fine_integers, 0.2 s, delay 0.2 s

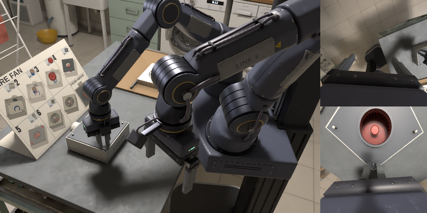R 479 132 76, 0 0 -100, -82 -57 0, 16. L 250 424 321, 0 0 -100, 70 -71 0, 110. Base. Camera 249 834 805, 4 -79 -61, -100 -8 4
47925,13247,7555,-27811,14612,87,1570,25016,42428,32089,29061,11878,55,11000,0,0,0

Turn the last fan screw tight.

47914,13260,7615,-31446,908,59,1570,25041,42417,32112,29079,11883,70,11000,21,9,2
